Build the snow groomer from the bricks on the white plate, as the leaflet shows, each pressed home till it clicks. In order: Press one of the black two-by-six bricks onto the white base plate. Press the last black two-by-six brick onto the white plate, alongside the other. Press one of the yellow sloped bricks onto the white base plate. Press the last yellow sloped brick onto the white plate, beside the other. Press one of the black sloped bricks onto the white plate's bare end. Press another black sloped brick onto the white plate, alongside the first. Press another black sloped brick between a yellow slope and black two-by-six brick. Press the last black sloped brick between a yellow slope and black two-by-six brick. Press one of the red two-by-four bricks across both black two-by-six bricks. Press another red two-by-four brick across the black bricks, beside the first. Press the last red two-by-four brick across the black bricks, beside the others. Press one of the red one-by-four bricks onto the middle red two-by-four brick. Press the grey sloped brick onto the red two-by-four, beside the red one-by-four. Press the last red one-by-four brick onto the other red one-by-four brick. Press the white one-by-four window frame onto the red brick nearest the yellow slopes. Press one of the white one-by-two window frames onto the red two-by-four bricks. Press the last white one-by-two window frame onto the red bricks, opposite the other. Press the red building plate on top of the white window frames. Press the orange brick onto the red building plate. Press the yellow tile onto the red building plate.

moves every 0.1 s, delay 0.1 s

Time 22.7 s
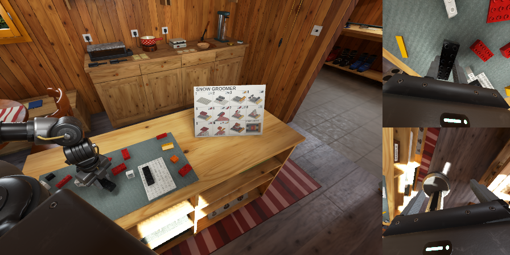C542 R617583285500600500589500454110e638504227 L415659335500600500547500588030e369561317 E528542

L571500530500523499500e560502564
L571499530500523500500e563501558
L570499531500523500500e566500551
L563500527500521500500e559501539
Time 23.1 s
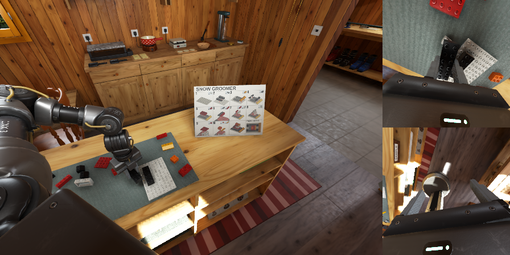C542 R617582285500600500589500454110e638504227 L442659348500600500572500569030e393561341 E528542

L554502524501518499500e552500529
L539508517501514499500
L527513511500510500500
L513511505500505500500
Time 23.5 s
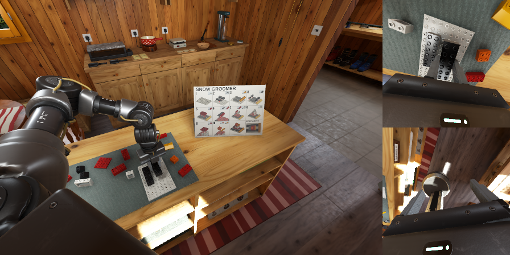C542 R617583285500600500589500454110e638505227 L461662356500600500586500551030e409563350 E528542

L505505502
hold
hold
hold
